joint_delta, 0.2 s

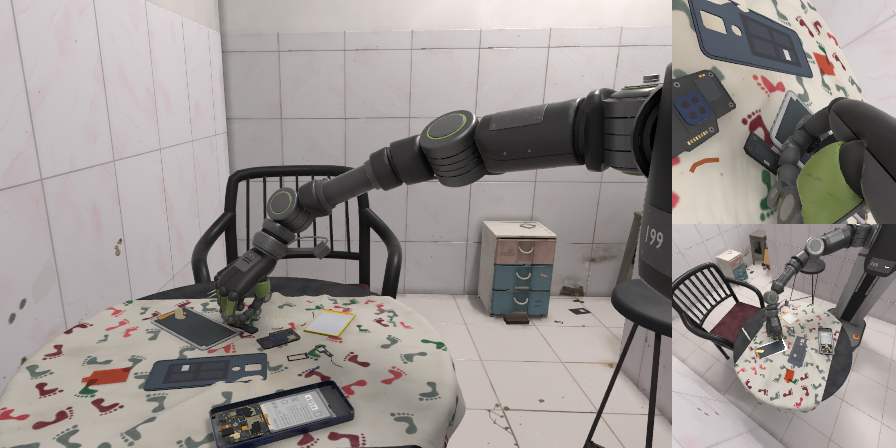R joints 82 44 60 37 -24 -45 -84, 613 -320 5, 10 -9 -99, 69 73 0, 0, tips 19 43 95, 24 56 94, 6 50 65, -12 47 58, -26 45 53. Torso joints 585. Camera 399 429 383, 6 -96 -26, -100 -6 -1

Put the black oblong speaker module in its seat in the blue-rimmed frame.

R503495499492495486486501t500492503i498510503m500500505r500499504l500499502
